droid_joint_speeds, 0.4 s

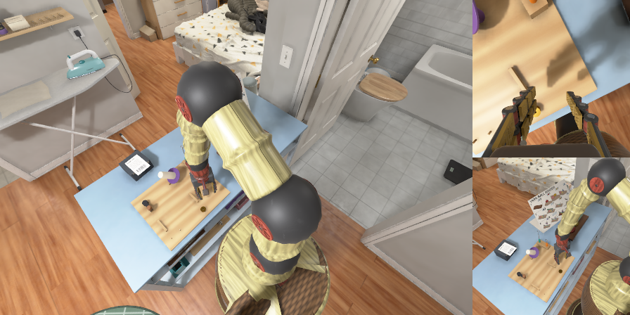R joints 5 6 47 110 -3 17 22, 416 -34 78, -1 -1 -100, -41 -91 1, 57. Torso joints 347. Base. Camera 29 142 967, 41 -39 -83, -68 -73 0

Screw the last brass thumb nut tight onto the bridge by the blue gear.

[-0.33, 0.00, 0.09, 0.09, -0.05, -0.16, -0.61, 0.57, 0.000, 0.000, 0.000, 0.000]
